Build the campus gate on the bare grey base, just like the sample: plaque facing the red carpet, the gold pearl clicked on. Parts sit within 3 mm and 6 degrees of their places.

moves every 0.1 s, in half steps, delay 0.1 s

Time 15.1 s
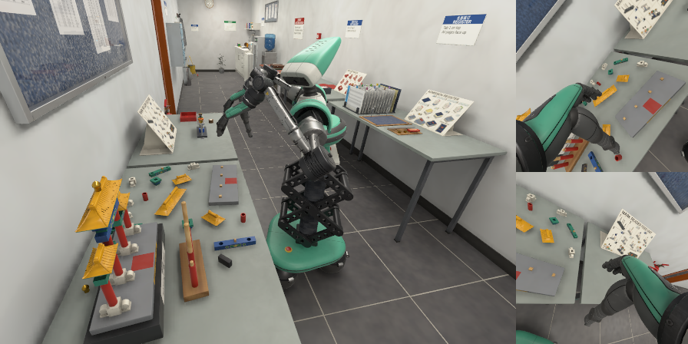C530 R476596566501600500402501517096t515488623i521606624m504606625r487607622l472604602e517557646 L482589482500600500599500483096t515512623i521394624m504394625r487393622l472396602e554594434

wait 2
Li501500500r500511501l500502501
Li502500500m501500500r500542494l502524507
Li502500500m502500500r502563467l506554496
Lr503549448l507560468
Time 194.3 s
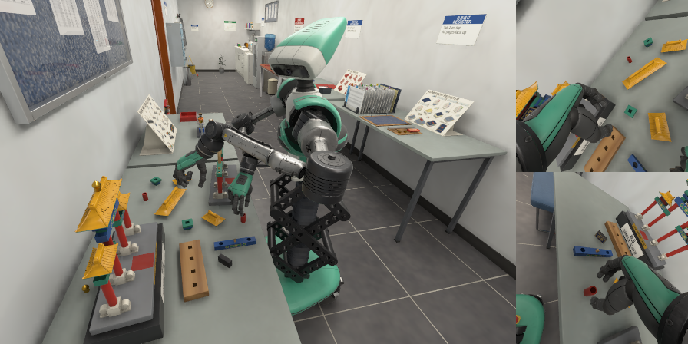C530 R492651443500600501458501409041t515519625i524575626m506574626r490540566l478539559e486603550 L451612426500600499599499486037t515479624i524428625m507427626r490459566l479461559e541568368

R500516502
R502532502498500498500
R502538502
R500534502t500504500i499496500m500497500
R500526500t500506499i499495499m500497499
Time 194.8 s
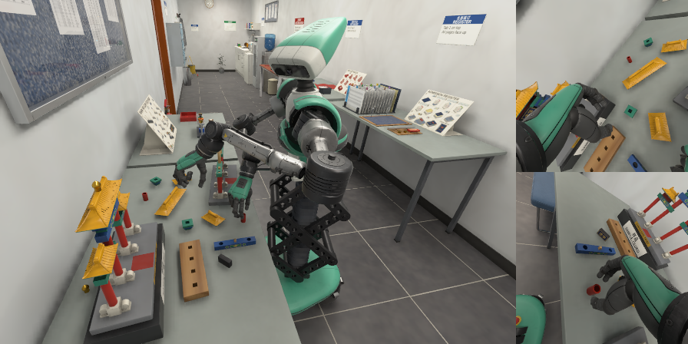C530 R492656444501600500458500409041t515519625i524575626m506574626r490540566l478539559e487605551 L451612426500600499599499486037t515479624i524428625m507427626r490459566l479461559e541568368

R500518500t500503500i500497500m500498500
Ri500499500m500499500
Rm500499500
hold
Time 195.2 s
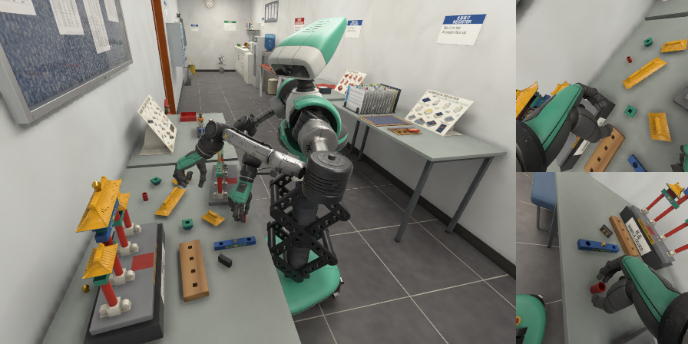C530 R492660444501600500458500409033t515523625i524571626m506572625r490540566l478539559e488607551 L451612426500600499599499486037t515479624i524428625m507427626r490459566l479461559e541568368

Rt500506500i500493500m500495500
Rt500511500i500487500m500489500
Rt500513500i500488500m500488500
Rt500505500m500495500
R500500500t500502499i500497499
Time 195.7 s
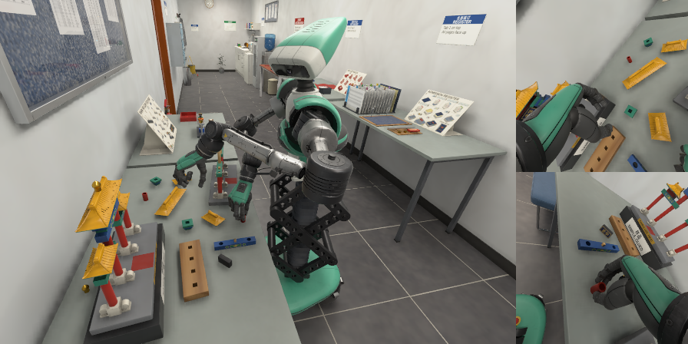C530 R492660444501600500458500409015t515531625i524560626m506562626r490540566l478539559e488607551 L451612426500600499599499486037t515479624i524428625m507427626r490459566l479461559e541568368

Rt500507497i499496498m500498498r500500499l501500499
Rt501512496i499494498m500496498r500500497l501500497
hold
Ri499494498m500495498r500500497l501500497
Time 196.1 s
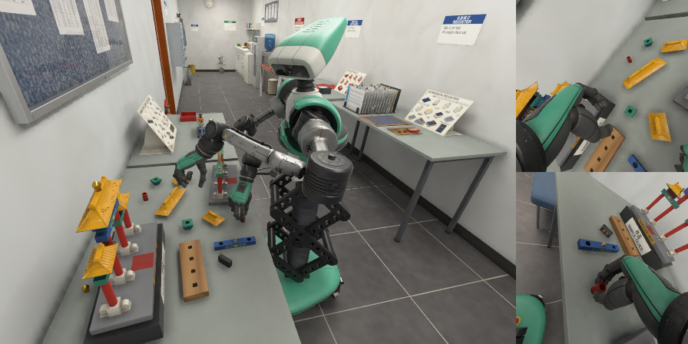C530 R492660444501600500458500409014t515532624i524559626m506562625r490540565l479539558e488607551 L450612426500600499599499486037t515479624i524428625m507427626r490459566l479461559e541568368

Rr500500497
Rl501501498
Rr500500497l500500498
hold
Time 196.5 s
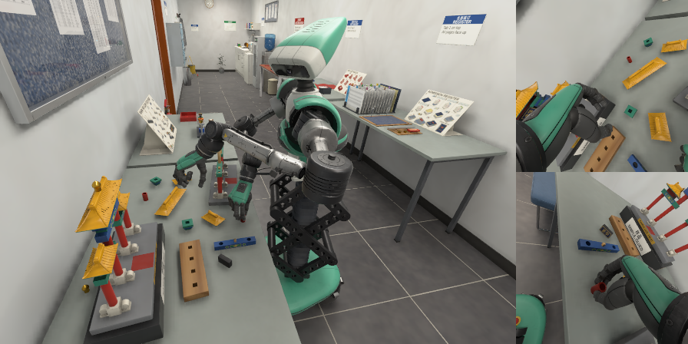C530 R492660444501600500458500409013t515532624i524559626m506562625r490540561l479539555e488607551 L451612426500600499599499486037t515479624i524428625m507427626r490459566l479461559e541568368

R500484502r500501497l500500498
R497460506
R490434517500504500500e482470514
R480420534500512500500t502510497r500501499l500501499e479464528
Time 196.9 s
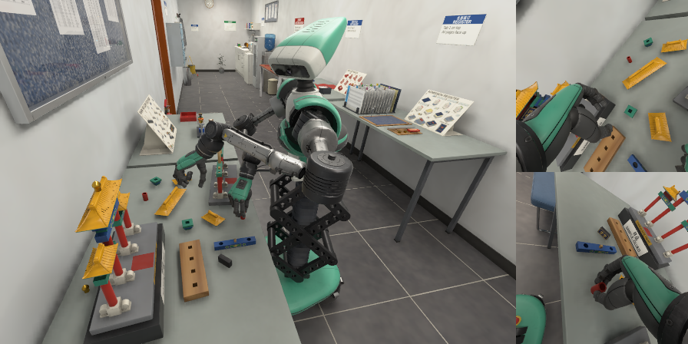C530 R492655444501600500458500409013t515532624i524559626m506562625r490541558l479539552e487606551 L451612426500600499599499486037t515479624i524428625m507427626r490459566l479461559e541568368

R472414549500518500500
R467416561500520500500t502512497i498493498m500494498r500501499l500501499
R462416566500520500500r499501499l500501499
R462418570500520500500
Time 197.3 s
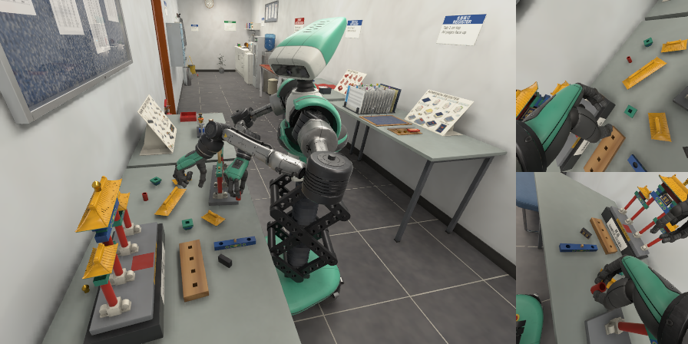C530 R486638455501600499447499415013t516532624i524559626m507561625r490542557l478541551e484599559 L450612426500600499599499486037t515479624i524428625m507427626r490459566l479461559e541568368

R462420570500520500500r500501499l500501500
R462420570502520500500e498458554
R462420570502520498500e500456552
R460420570500520498500e502458553
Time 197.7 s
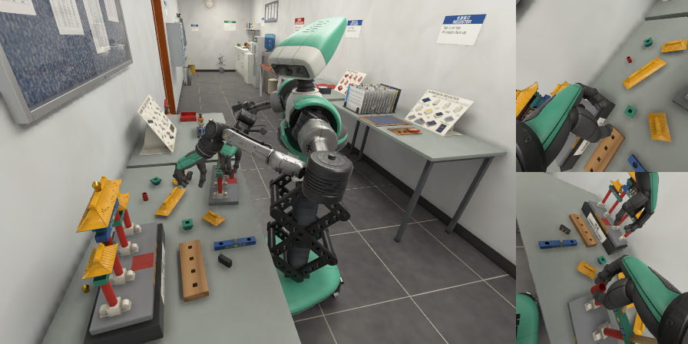C530 R478621469500600498436499423013t516532625i524559626m507561625r490543556l478542551e483593571 L450612426500600499599499486037t515479624i524428625m507427626r490459566l479461559e541568368

R460422570500520500500
R460420570500520500500
R462422568500520500500
R464428566502520500500
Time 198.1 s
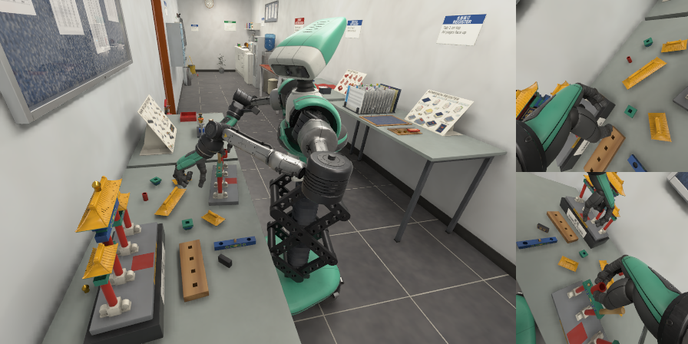C530 R470605483500600498426499433013t516532625i524559626m507561625r490543556l478542551e484585581 L450612426500600499599499486037t515479624i524428625m507427626r490459566l479461559e541568368

R467444561502516500500
R468464553500512500500
R475490539500508498500
R487512523
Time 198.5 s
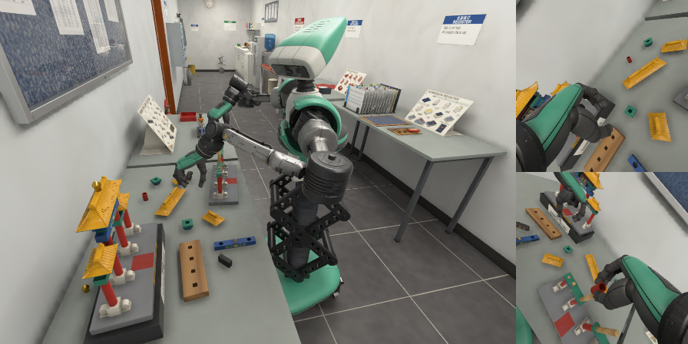C530 R463596495500600498419499441013t516532625i524559626m507561625r490543556l478542551e487579589 L451612426500600499599499486037t515479624i524428625m507427626r490459566l479461559e541568368

R495520509
hold
hold
hold
